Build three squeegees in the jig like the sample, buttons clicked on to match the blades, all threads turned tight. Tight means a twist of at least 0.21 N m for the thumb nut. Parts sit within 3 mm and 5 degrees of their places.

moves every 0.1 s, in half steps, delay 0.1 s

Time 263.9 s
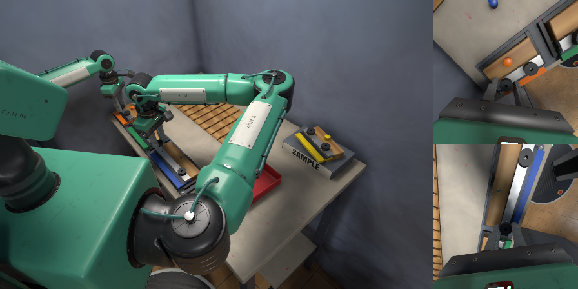C543 R437647408500600499455499411027e527592388 L381654481500600500494500400033e314601417

R501518496 L501494496502388501500e503498502
R502514497e500500500 L501494496502386501500
R501512498e496502502 L501494498500386500500
R501510498 L501496498500386500500
R501510498 L501498498500394500500
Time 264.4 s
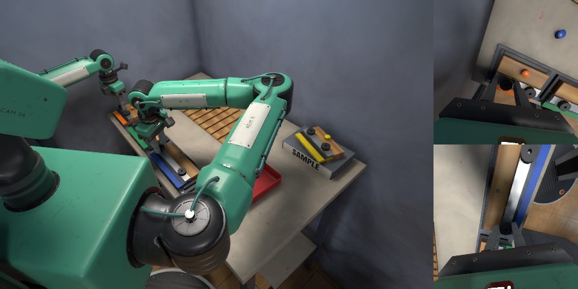C543 R436652408500600499455499411027e527594388 L381653481500600501584501446036e313601416

L502498497500434500500
L501498498
hold
L501498498500500500500
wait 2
R501498498
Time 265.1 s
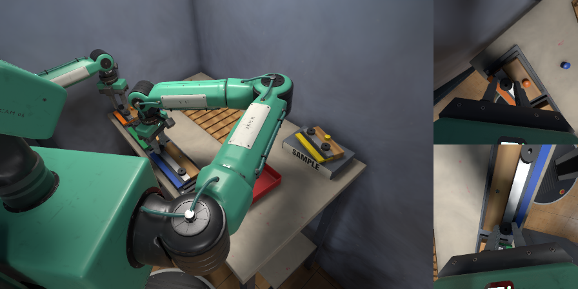C543 R436652408500600499455499411027e527594388 L381653481500600501599500483036e314602417

hold
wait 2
R501502498500548500504 L500498497500452500500
R502506497500598500500 L501498498500404500500
R502506497500616500500 L501498498500388500500e505500504
R502506497500618500500e497494500 L502498497500388500500
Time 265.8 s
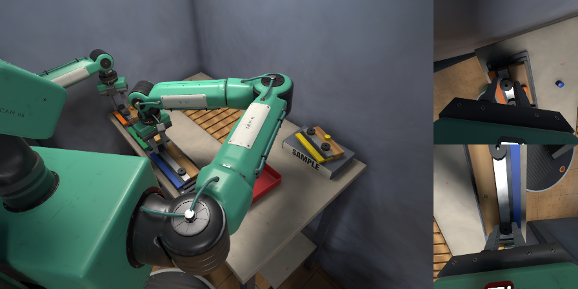C543 R436652408499600499420499440027e527594388 L381653481500600501596500528036e314603417

R502506497500618500500 L501496498500388500500
R502506497500618500500 L501496498500386500500
R502506497498618499500 L501500498500386500500
R502504497498618499500e497492500 L501498498500386500500
R502504497500618500500 L502498497499386502500
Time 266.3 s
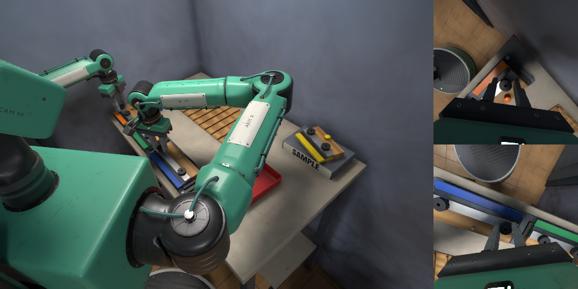C543 R436653408499600499416500554027e527591388 L381653481500600501511499599036e313603416

R502504497501618498500 L502498497499402502485
R502504497500618500500 L502498497502482501500e503496502
R502504497500618500500e497494500 L501498498503568500500
R502504497500618500500 L501498498500606500500
R502504497498618499500 L501498498500614500500
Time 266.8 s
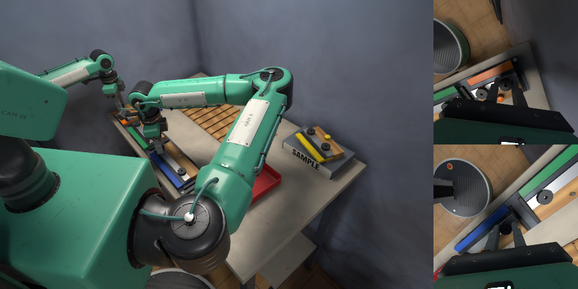C543 R436653408499600499499501600027e527590388 L381653481500600501506499600027e314602416

R502504497498618499500e497492500 L501498498500614500493
R502504497501618498500 L501498498500614500504
R502504497501618498500 L500498497500614500500
R502504497500616500500 L500498497500612500500e503498502
R502504497500616500500e498488499 L500498497500612500500
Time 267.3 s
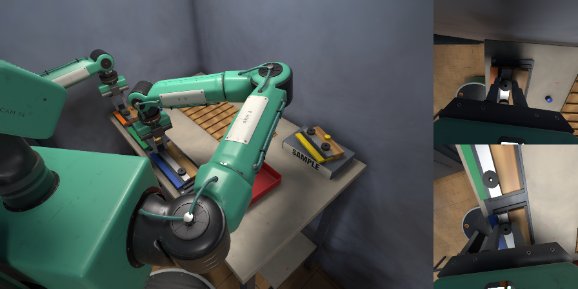C543 R436653408499600500593501536027e527586388 L381653481500600501594500533027e314602417

R502504497498618499500 L501498498500614500500
R502504497498618499500 L501498498500614500500
R502504497500618500500 L501498498500614500500
R502504497500618500500e496486499 L501498498500614500500e506500502
R502504497498618499500 L501498498500614500500
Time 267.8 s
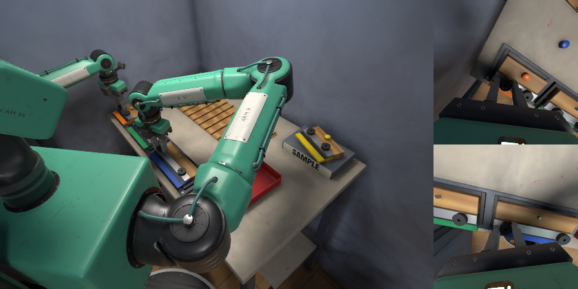C543 R436653408499600500581500441027e526583387 L381653481499600501581501441027e314602417

R502504497498618499500 L500498497500612500500
R502504497500602500510 L500498497500612500500e503496502
R502504497500520500506 L500498497500614500500
R501500498498432499500 L501498498500598500510
R500498497500390500503e500510503 L501498498500518500506
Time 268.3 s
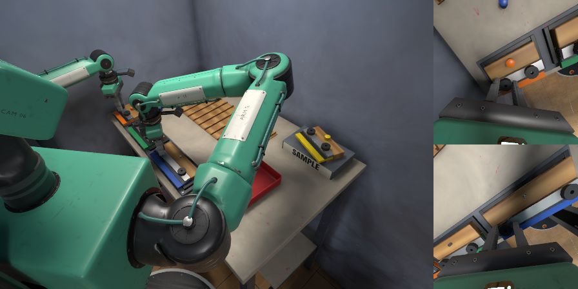C543 R437653408500600499542499409033e525581387 L381653481500600501482501402037e313602416

R500498497500382500500 L500498497500434500500
R502496497500384500500 L501496496500394500500
R501496498500384500500 L502498497499386502503e506500502
R501496498502382501500 L501498498499386502500
R502498497500382500500 L501498498500388500500
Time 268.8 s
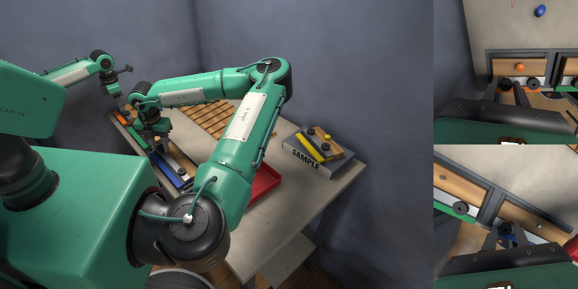C543 R436653408500600499599500486036e526583388 L381653481499600501554501416036e313602416

R502498497500384500500 L502498497500388500500e503500502
R500498497499384502500 L502496497500386500500
R501498498499384502500e502512501 L501496498500386500500
R501498498500384500500 L501498498500386500500
R500500497502382501500 L500498497500386500500
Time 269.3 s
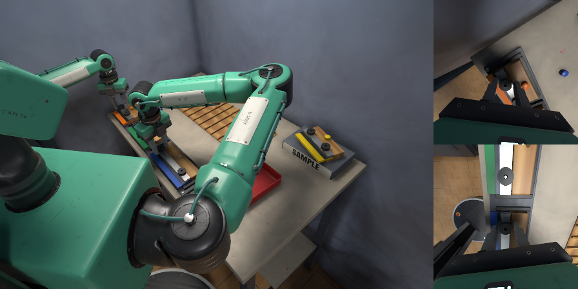C543 R437653408500600499557501582036e527587388 L381653481500600501600500507036e314602417

R500500497499382502500 L500498497500388500500
R502498497500384500500 L502498497500388500500e505498504
R502498497500384500500e499508502 L502498497500386500500
R501498498500384500500 L500496497500386500500
R501498498499384502500 L500496497502386501500
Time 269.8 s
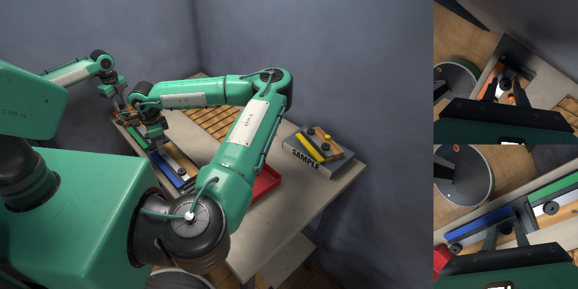C543 R436653408500600499443501582036e527590388 L381653481500600501532499595036e313601416

R500502497499382502500 L501500498500386500500
R501500498500390500500 L504498498500396500500
R501498498500432500500 L502498497500434500500
R500496497500476500500
R501498496
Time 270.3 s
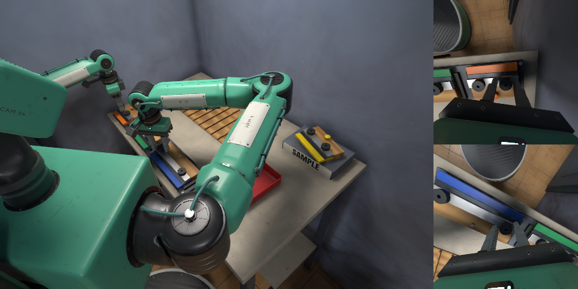C543 R436653408500600499402500522036e527593389 L381653481500600501461499592036e314603416

hold
hold
hold
R501498498500452500500 L500498497500546500485
R501498498500402500500e503504500 L500498497500594500500
R501498498499384502500 L501498498500612500500e505494504
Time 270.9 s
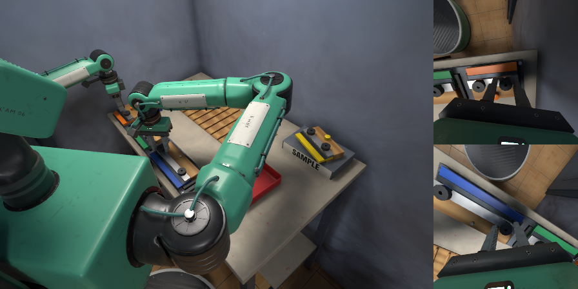C543 R436653408500600499400500508036e527593389 L381653481500600501474499597033e313603416

R501498498499384502500e503510500 L501498498502614501500
R501498498500384500500 L501498498502614501500
R501498498502400501485 L501498498500614500500
R501502496500480500500 L501498498500614500500
R501500498500568500500e497494500 L501498498500614500500
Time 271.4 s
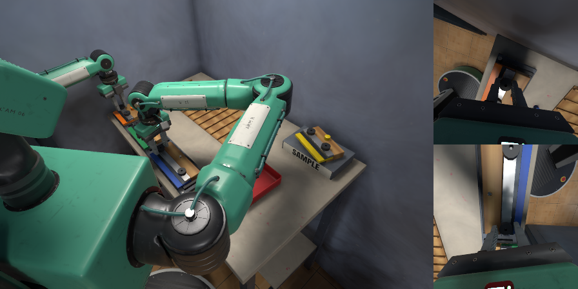C543 R436653408500600499443499418035e527595389 L381653481500600501572500569025e314602417

R501500498501610498500 L501498498500614500500
R501498498501618498500 L500498497500612500500e503496502
R501498498500616500493 L501498498500612500500
R501498498500616500504 L501498498500614500500
R501498498501618498500e500488500 L501498498500614500500
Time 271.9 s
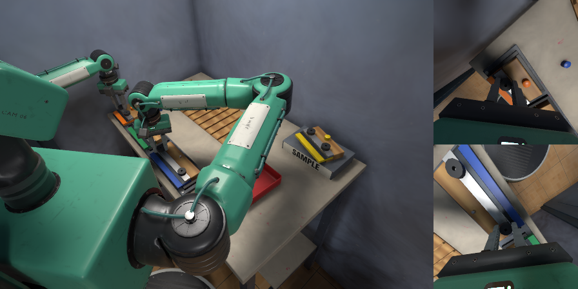C543 R436653408499600499400499502027e527594388 L381653481499600501592501460025e314602417

R501498498501618498500 L500498497500614500500
R501498498501616498500 L500498497500614500500
R502498497501616498500 L500498497500614500500e505496504
R502498497501618498500e497490500 L501498498500612500500
R502498497500618500500 L501498498500596500510
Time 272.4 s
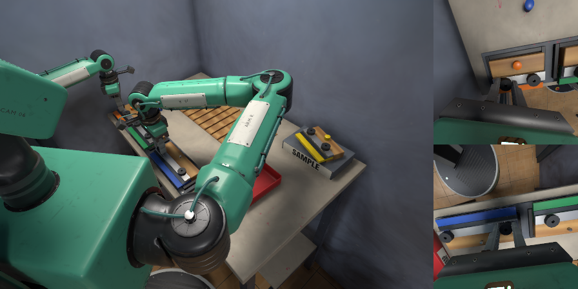C543 R436653408500600499447500585027e527591388 L381653481500600501519501402025e314602416

R502498497500616500500e498486499 L500498497500518500508
R502498497500616500500 L500496497500434500500
R502498497500616500500 L501496498500396500500
R502498497500618500500 L502496497500388500500
R502498497498618499500 L502498497500386500500e506498505
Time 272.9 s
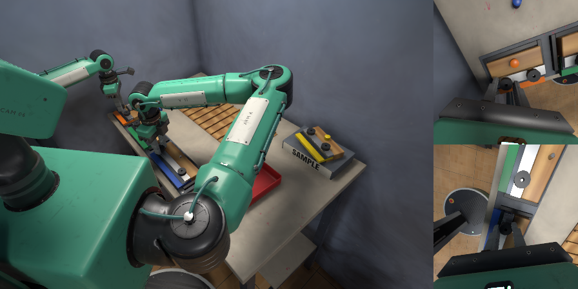C543 R436653408499600499552501585027e527588388 L381653481500600501524501403033e313602416

R502498497498616499500e492484501 L502498497500386500500
R502498497501616498500 L501496498500386500503
R501498498501618498500 L501496498500386500500
R501498498500618500500 L501498496500386500500
R501498498500616500500 L502498497500388500500
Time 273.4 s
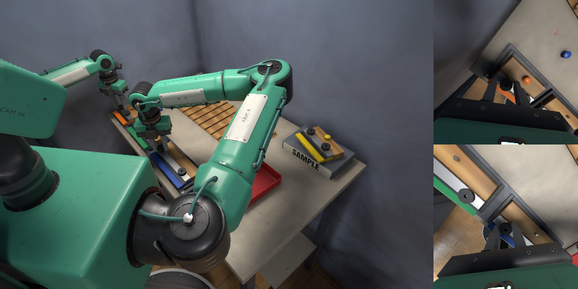C543 R436653408500600499598500481027e526584388 L381653481500600501599500486036e313602416

R501498498501616498500e496484499 L501498498500388500500e506502502
R501498498501618498500 L501498498500386500500
R500498497500618500500 L500498497500386500500
R500498497500600500510e496484499 L500500497500386500500e505502504
R501498498500518500506 L501498498500386500500
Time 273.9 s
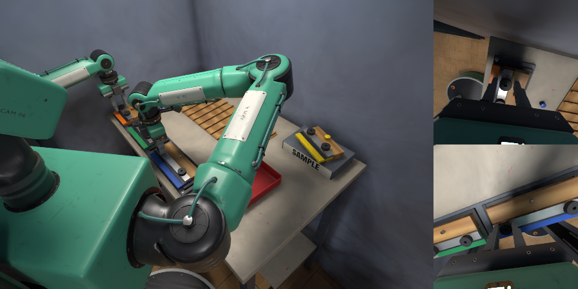C543 R436653408499600499529500404027e525580387 L381653481500600501560500580036e314603417

R501498498500432500508 L501496498500388500500
R501500498500392500500e503516502 L502498497500388500500e506502502
R502500497500384500500 L502498497500402500485
R502498497500382500500 L501496496500482500500
R501498498500382500500 L500498497502566501500
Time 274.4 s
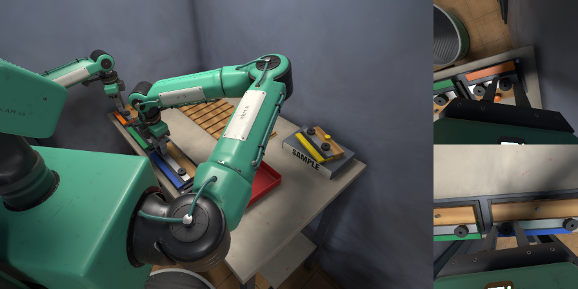C543 R436653408500600499577500436036e526582387 L381653481500600500473500596027e314603417

R500498497500384500500e500516503 L501498498500606500500e505496504
R501498496500384500500 L501496498500614500493
R501498498499382502500 L501496498501614498504
R501500498499384502500e502512501 L501498498500612500500e503498502
R501500498500384500500 L501498498500612500500
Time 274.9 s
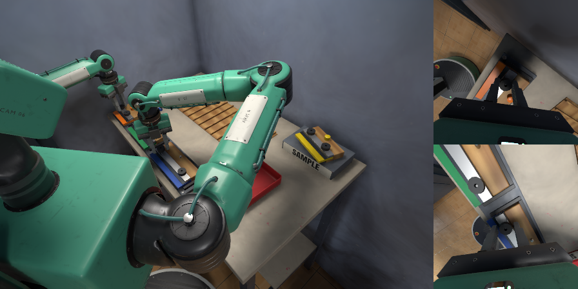C543 R436653408500600499587501550036e526586388 L381653481500600501564500577027e314603417

R501498498502382501500 L501498498500614500500
R501498498500382500500e502512501 L501498498500614500500e503498502
R501498498500392500500 L501498498501606498500
R500498497499432502500 L501498498501566498500
L501498498500524500500
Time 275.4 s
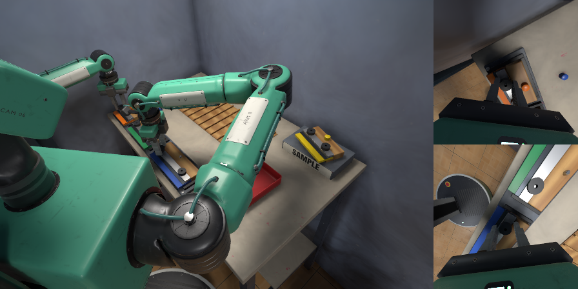C543 R436653408500600499502501600036e527589388 L381653481500600501599500487027e314602416

hold
hold
R501500498500452500500 L501498498501546498500
R501500498500402500500 L501498498501594498500e503496502
R501498498502384501500 L501498498500612500500
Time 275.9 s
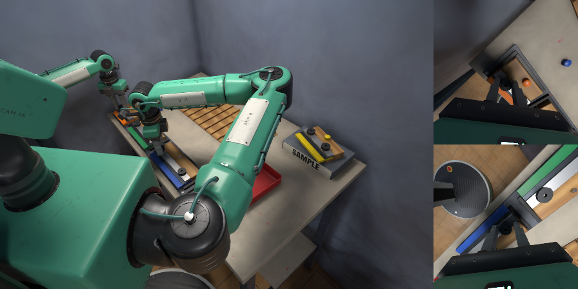C543 R436653408500600499473501596036e527590388 L381653481500600501592501460027e314602417

R501498498502384501500 L500496497500614500500
R502498497500384500500 L501496498500614500500
R501498496500382500500 L501498498500612500500e505496504
R500498497500382500500 L501498498500612500500
R501498498500384500500 L500498497500598500510
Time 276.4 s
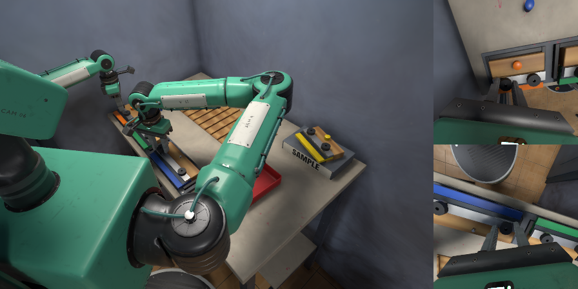C543 R437653408500600499402500519036e527593388 L381653481499600501509501400027e314602417

R501498498500384500500e503504500 L500498497500520500506
R500500497500384500500 L500496497500434500509
R500498497500384500500 L501496498500394500500e505498504
R502498497500398500485 L501498498500386500500
R502498497500480500500 L502498497500386500500
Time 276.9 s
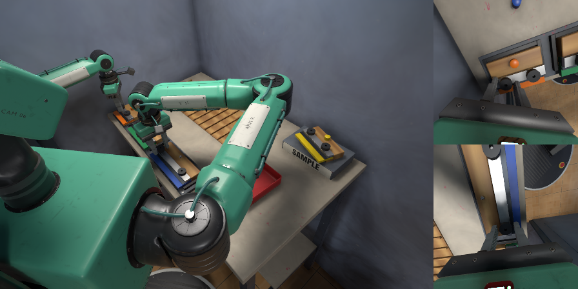C543 R436653408500600499437499422036e527595388 L381653481500600501535501406036e313602416

R501500498500568500500 L502498497500386500500
R501500498500610500500e500490500 L501496498500388500500e505502504
R501500498500618500500 L501498498500388500500
R501500498500616500494 L501498496500386500500e505496504
R501500498500616500500 L501500496500386500500
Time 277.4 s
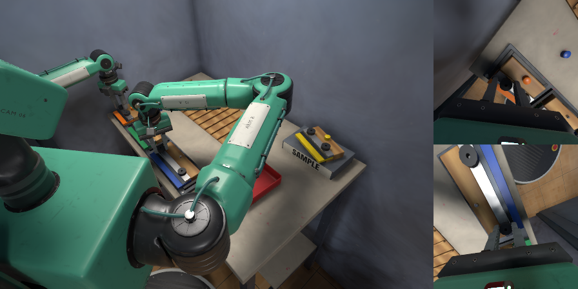C543 R436653408500600499402500481027e527593388 L381653481500600501599500485036e314602416

R501500498500618500500 L501496498500386500500
R501500498500618500500e500492500 L501496498500386500500
R501500498501616498500 L501498498500388500500
R501500498501616498500 L501498498500388500500
R501500498500618500500 L500500497500386500500e505502504
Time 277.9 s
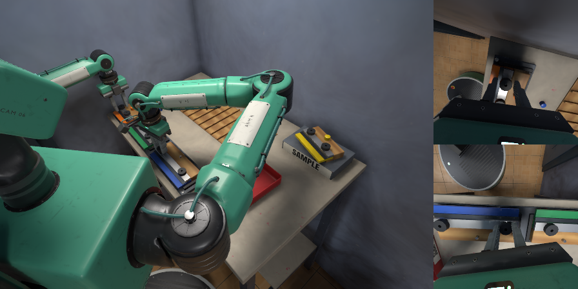C543 R436653408500600499438500579027e527591388 L381653481500600501560499580036e314603417

R501500498500618500500e497492500 L501498498500386500500
R501498498500616500500 L501496498500386500500
R501500498500616500500 L501496498500402500485
R501500498500618500500e498486499 L501500496500482500500
R501500498501618498500 L502498497500568500500
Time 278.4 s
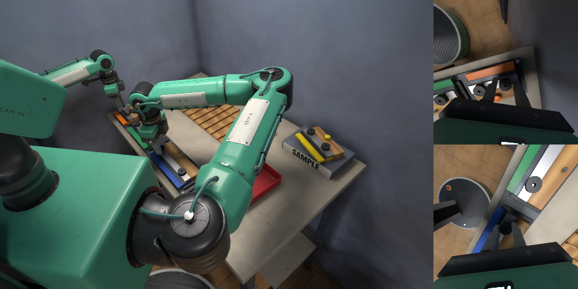C543 R436653408499600499532501595027e527590388 L381653481500600501473499596028e314602417

R501498498501616498500 L501498498500606500500
R501498498500616500500 L501498498500614500500
R501498498500618500500 L501498498501614498495e503496502
R501498498501618498500e494488501 L501498498501614498500
R501498498501616498500 L500498497500614500500
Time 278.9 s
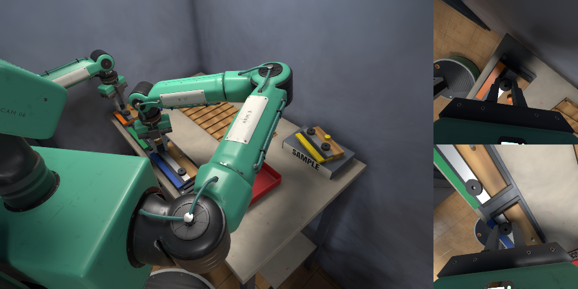C543 R436653408500600499599501514027e526586388 L381653481500600501556500583025e314602417

R501498498500616500500 L500498497500612500500
R501498498500618500500e493484499 L502498497500612500500
R501498498501618498500 L502498497500614500500
R501498498501616498500 L500498497500614500500
R501498498500600500510 L500498497500614500500e503496502
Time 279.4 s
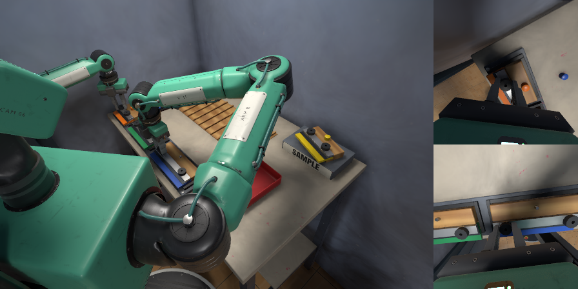C543 R436653408500600499548500412027e525581387 L381653481499600501598501480025e314603417

R501498498500520500506e500500500 L500498497500614500500
R502498497500432500500 L500498497500614500500
R501500496500390500503 L500498497500612500500
R500500497500384500500 L501498498500612500500
R501498498500384500500e502512501 L501498498500614500500e506500502
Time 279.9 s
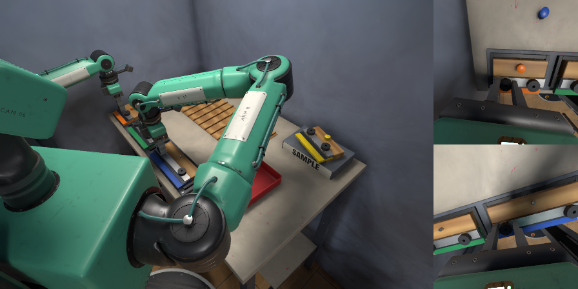C543 R437654408500600499561500421036e526582387 L381653481499600501540501408025e313602416

R501498498500390500500 L500498497500606500500
R501498498500432500500 L500498497500566500500
R501500498500476500500
L500498500500504500500
R500498497
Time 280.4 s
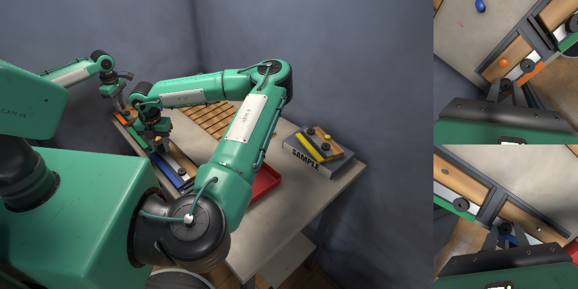C543 R437653408500600499599500484036e526585388 L381653481499600501470501405025e313602416

hold
hold
hold
L501498498
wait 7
R501498498500452500500 L501498498500452500510
R501498498500402500500 L501498498500404500500
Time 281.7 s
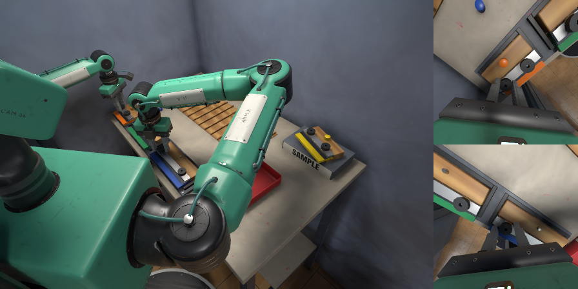C543 R436653408500600499599500488036e526585388 L381653481499600501473501404026e314602417

R501500498500384500500 L500498497498388499500e505500504
R502500497500384500500 L501498496500388500500
R502498497499384502500e502512501 L501496496500386500500
R501498498499382502500 L502496497500386500500
R501498498500382500500 L501498498500386500500
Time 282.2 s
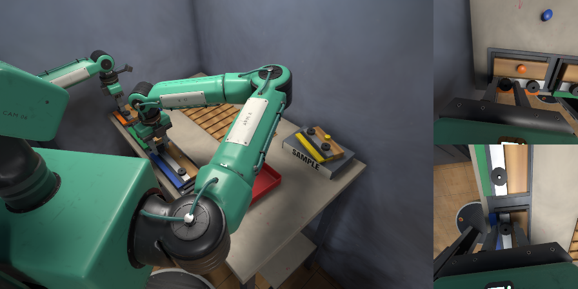C543 R436653408500600499566501575036e526588388 L381653481500600501563501422035e313602416

R501500496500384500500 L501500498500388500500
R501500496499384502500 L501498498500388500500
R501498498499382502500e503510500 L501496496500386500500e506500502
R501498498502382501500 L502496497500386500500
R500498497502384501500 L501496498500386500500
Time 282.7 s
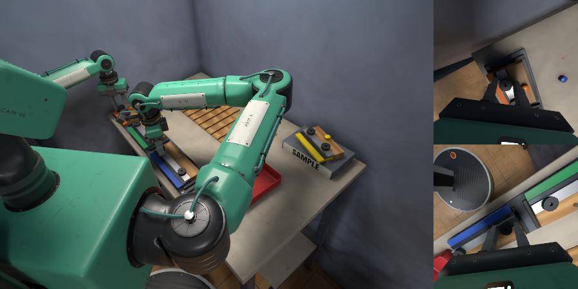C543 R436653408500600499452501588036e527591388 L381653481500600501596500528035e314603416

R501498498500384500500e500508500 L500498497500386500500e506502502
R501498498498384499500 L501498498500388500500
R501498496500384500500 L501498498500388500500
R501498496499382502500 L502498497500386500500e506502502
R501500498499382502500 L501498496500386500500
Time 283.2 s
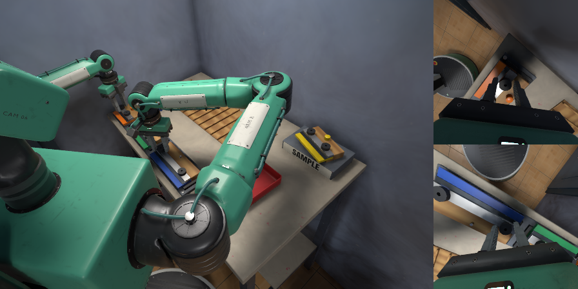C543 R436653408500600499400500498036e527593388 L381654481500600501522499598035e314604416

R501500498500384500500 L501496498500402500486
R501500498500384500500 L500500497500482500500e505498504
R501498498500400500485 L501498498502566501500
R502498497500480500500 L501498498502606501500
R501496498500568500500 L501498498500614500500
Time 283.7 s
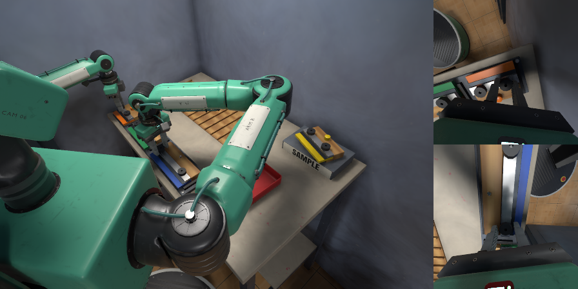C543 R436654408500600499445499417027e527596389 L381653481499600501505499600027e314604417

R501498498500610500500e500490500 L501498498500614500494e505498504
R501498498501616498500 L501498498500614500500
R501498498501616498500 L501498498500614500500
R501498498500618500500 L501498498500614500500e503496502
R501498498502618501500e501492498 L501498498500614500500
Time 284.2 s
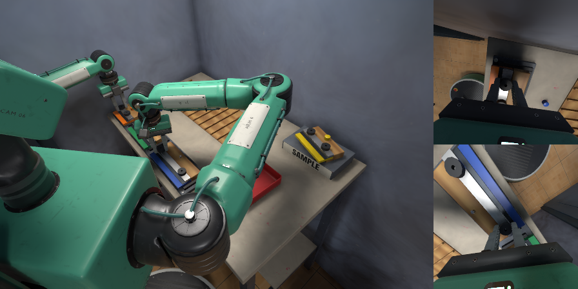C543 R436654408500600499400500491026e527594389 L381654481499600501585500552027e314604417

R501498498501616498500 L501498498500612500500
R501498498501616498500 L501498498501612498500
R502498497501618498500 L500498497500614500500
R502498497500618500500 L500498497500614500500
R502498497500616500500e498488499 L501498498500614500500
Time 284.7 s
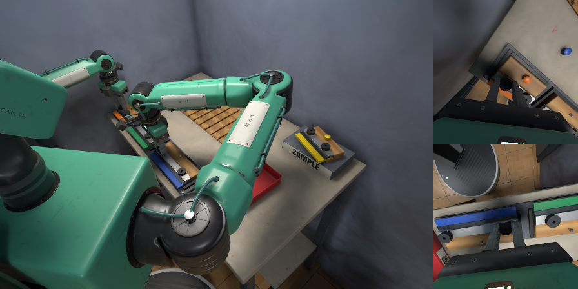C543 R436654408500600499448501585026e527592388 L381654481499600501587501450027e314602417

R501498498501616498500 L501498498500614500500e505496504
R501498498501616498500 L501498498500614500500
R501498498501618498500 L501498498500612500500
R501498498500618500500e497486500 L501498498500598500510
R501498498500616500500 L500498497500520500506
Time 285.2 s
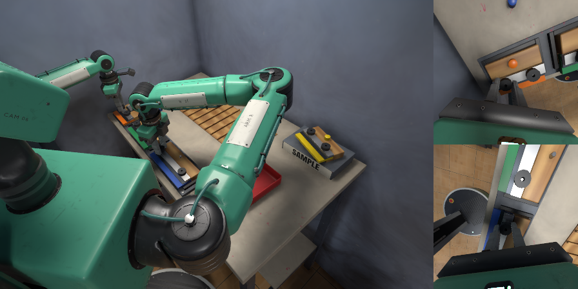C543 R436654408499600499562501579025e527589388 L381654481500600501489501401027e314602417

R501498498501616498500 L501498496500434500500
R501498498500618497500 L502498497500394500503e505500504
R501498498500618500500e498486499 L501498498500386500500
R501498498500616500500 L501496498500386500500
R501498498501616498500 L501496498500386500500
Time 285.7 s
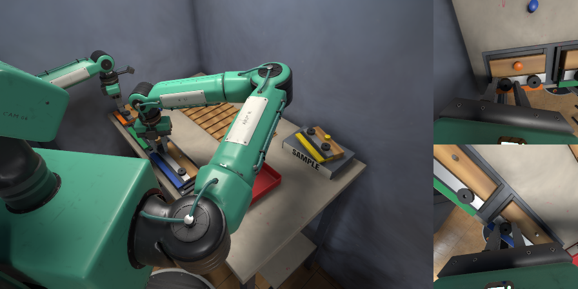C543 R436654408499600499598501481025e526585388 L381654481500600501554501416035e313602416

R501498498501618498500 L502498497500386500500
R501498498500610500500e496484499 L501498498500394500500
R501496498500568500500 L500498497500434500500
hold
hold
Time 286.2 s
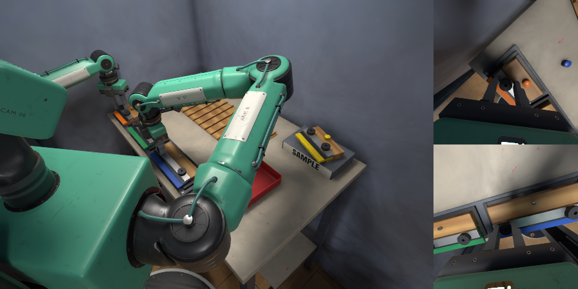C543 R436654408499600499550500414025e526582387 L381654481500600501599500483035e313603416

L502498497500500500500
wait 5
R502494497
hold
hold
R501496498498502499500
hold
R502496497501526498500 L500496497500474500500
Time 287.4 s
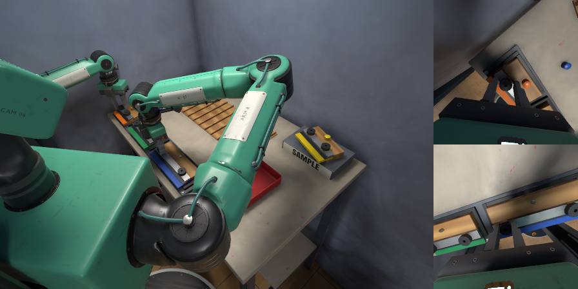C543 R436654408499600499550500413025e526582387 L381654481500600501599500483035e314603416

R502496497501572498500 L500496497500430500500
R502496497498554499510 L501498498500398500500e505498504
R501496498498470499508e502506501 L502498497500388500500
R501496498500406500509 L502496497500386500500
R500498497500386500500 L501496498500386500500
